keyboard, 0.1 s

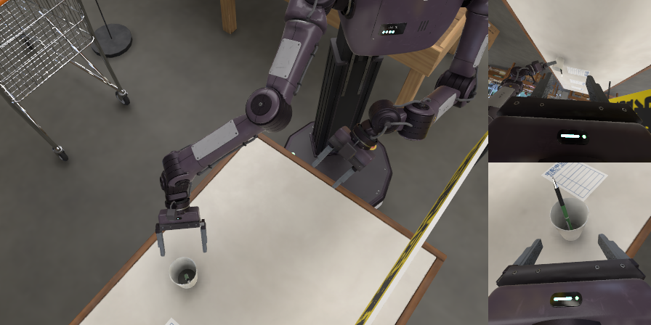R -212 1256 384, 6 69 -72, -100 0 -9, 109. L 184 1065 527, -61 70 -38, 67 19 -72, 65. Camera 1343, -3 88 47, 100 3 0

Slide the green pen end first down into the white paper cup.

R> a1 r10 w12
